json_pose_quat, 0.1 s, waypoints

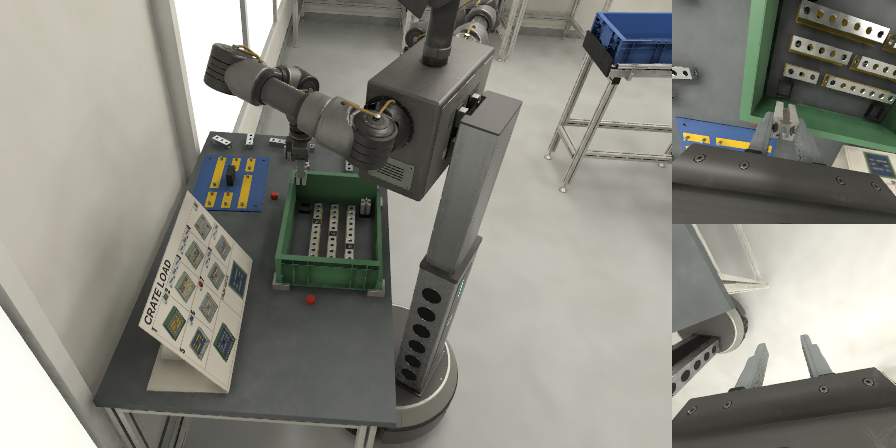R 331 -570 110, 0 0 -100, 38 -93 0, 46. L 379 69 173, 0 0 -100, -50 86 0, 29. Base. Camera -318 1068 1096, 36 -63 -68, -85 -53 5
{"right": {"position": [0.331, -0.570, 0.110], "rotation": [0.001, 0.981, 0.193, 0.002], "gripper": 0.046}, "left": {"position": [0.379, 0.069, 0.173], "rotation": [0.000, 0.260, -0.966, 0.000], "gripper": 0.029}, "base": [0.000, 0.000, 0.000]}

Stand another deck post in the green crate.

{"right": {"position": [0.332, -0.570, 0.110], "rotation": [0.002, 0.982, 0.190, -0.001]}, "left": {"position": [0.374, 0.063, 0.102], "rotation": [0.001, 0.265, -0.964, 0.001], "gripper": 0.000}, "base": [0.001, 0.000, -0.001]}
